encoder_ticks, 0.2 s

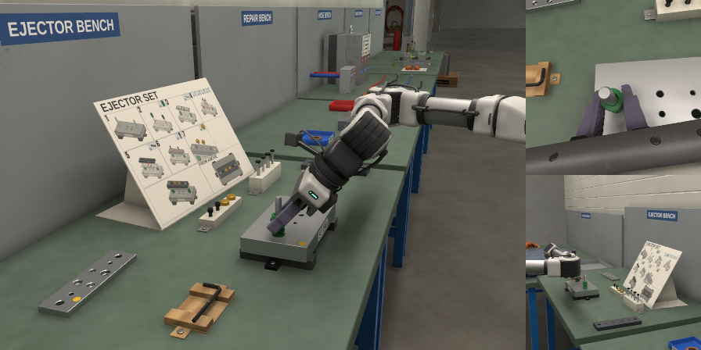R joints 15 89 -88 125 -132 90 86, 641 350 74, 61 26 -74, 39 -92 0, 23. Torso joints 611. Base. Camera 214 1009 435, 54 -78 -32, -83 -56 -2
2214,3056,1049,3472,549,3077,3032,23,611,0,0,2048

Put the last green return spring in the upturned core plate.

2214,3056,1050,3472,550,3077,3032,63,611,0,0,2048
